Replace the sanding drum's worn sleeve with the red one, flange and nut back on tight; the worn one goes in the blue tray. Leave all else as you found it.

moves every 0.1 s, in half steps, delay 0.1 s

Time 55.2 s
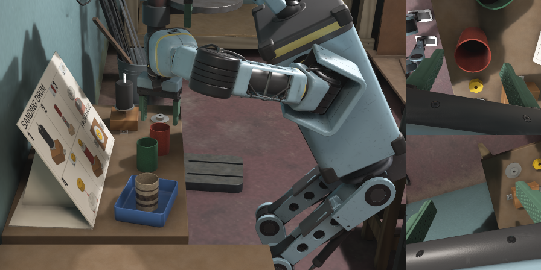C528 R492665740500600500498500400110e519631809 L476710659500600500403500525078e509644590

L500500500
Le500494504
hold
hold
L502524500500500500495
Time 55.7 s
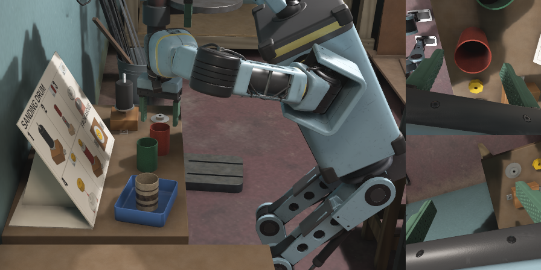C528 R492665740500600500498500400110e519631809 L476710659500600500403500526078e509643590

L502544500
L502552500
L500546500
L500530500
hold
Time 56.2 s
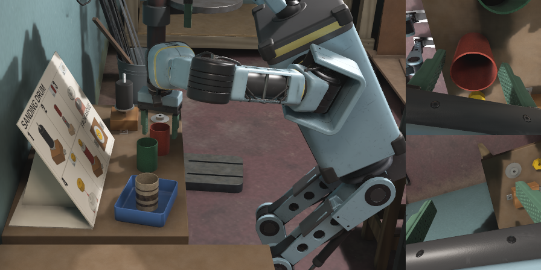C528 R492665740501600500498500400110e519631809 L476721659500600500403500525073e507648591

hold
L500498500500500500476
hold
hold
hold
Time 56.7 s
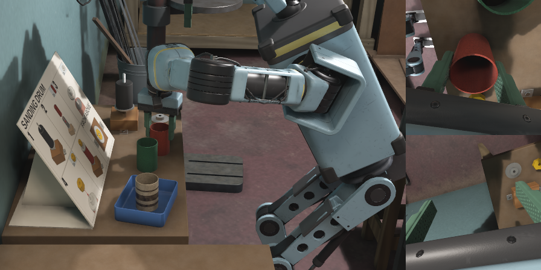C528 R492665740500600500498500400110e519631809 L476721659500600500403500525053e507649591

hold
L500500500500500500496
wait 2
L500488500
L498472500
L496444504
L494420510e508462510
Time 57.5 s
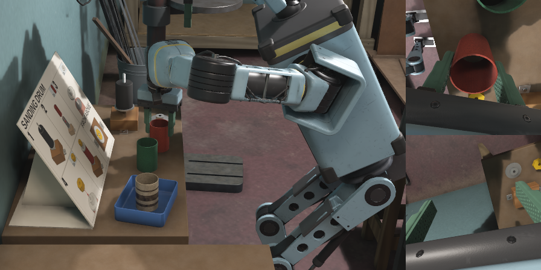C528 R492665740501600500498500400110e519631809 L476717659500600500403500525053e507647590

L484404522e504452524
L474402534e496452540
L464406550
L456416562
L450430570
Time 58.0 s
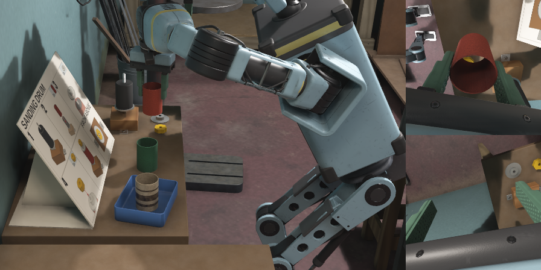C528 R492665740500600500498500400110e519631809 L470692668500600500403500526053e507636598

L446440576
L443450582
L441460584
L442478578
L450498568
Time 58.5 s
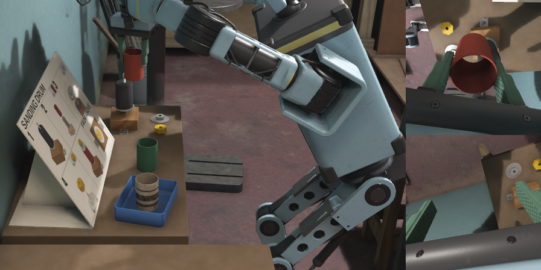C528 R492665740501600500498500400110e519631809 L455678690501600500403501526053e500632625

L464524546
L480542526
L490538510
L496522502
hold
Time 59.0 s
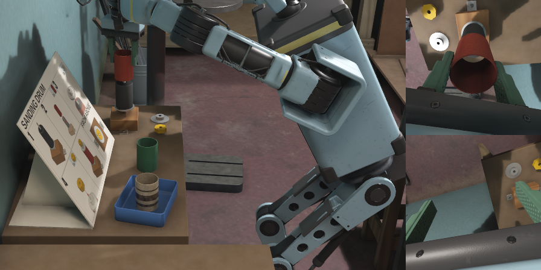C528 R492665740501600500498500400110e519631809 L448684699500600500403500525053e497637640

L500502498
hold
hold
L500504500
L500510500502502500500
L500512498502512500500
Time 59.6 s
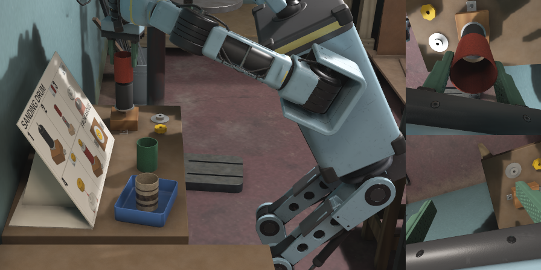C528 R492665740500600500498500400110e519631809 L448685699500600500403500526053e497638639

L500512498502522500500
L502510500500532500500
L502508502500538500500
L500508502500538500500
L500510500500538500500
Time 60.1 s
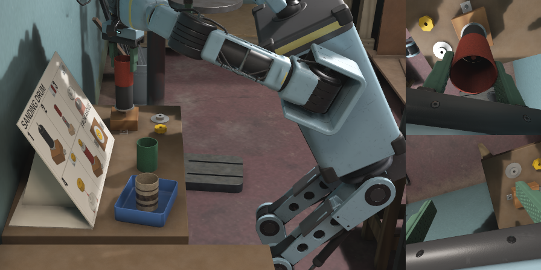C528 R492665740501600500498500400110e519631809 L448688698500600501413500550053e496640638

L500518500500536500500
L500528498500532500500
L500544500500520500500
L500556500
L500558498
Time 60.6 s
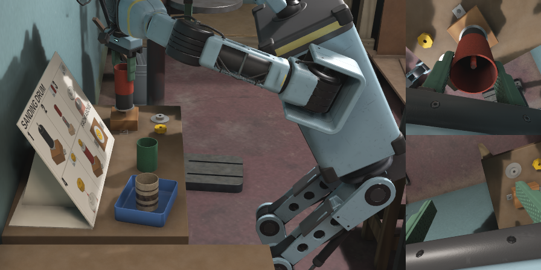C528 R492665740500600500498500400110e519631809 L448696699500600501429500571053e495644637

L500550498
L500538498
L500526498
L500512498
hold
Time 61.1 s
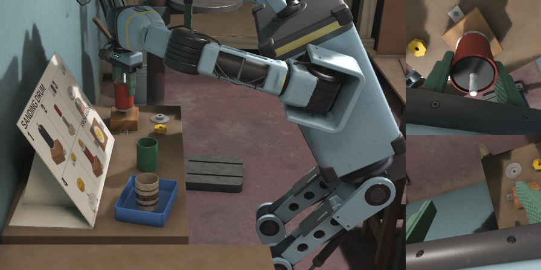C528 R492665740500600500498500400110e519631809 L448706699500600501429500570053e493649635

hold
L500502498500500500517
Le500496502
hold
hold
L500490502
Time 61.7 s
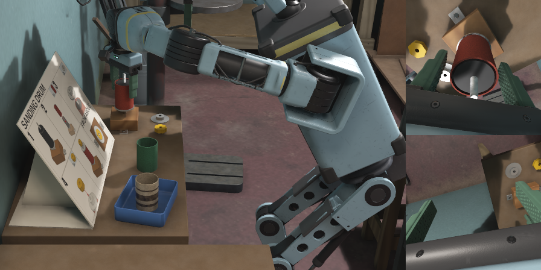C528 R492665740501600500498500400110e519631809 L448707698501600501429500570070e493649635

L500478502
L500462500
L500448500
L504442502500500500497
L510446504
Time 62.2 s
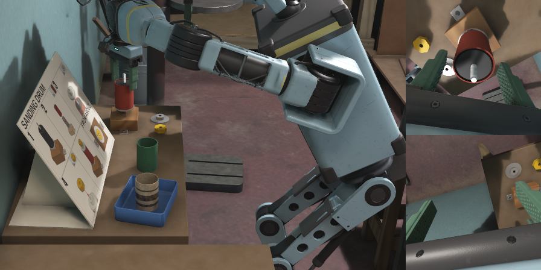C528 R492665740500600500498500400110e519631809 L448699698500600501429499570070e494646636

L524462508500500500497
L540486514
L558512520498500500494
L568536524
L570554524500500498494
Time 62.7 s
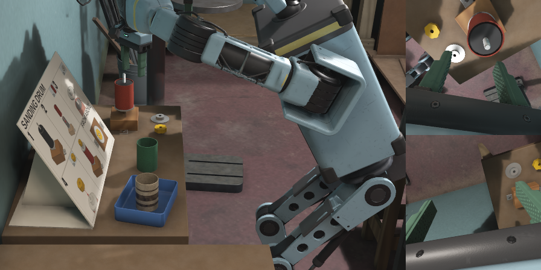C528 R492665740501600500498500400110e519631809 L457692701500600501429500570058e496641635

L564566522e496510494
L552576518500500500494
L540586514
L526586508500500500496
L514572504
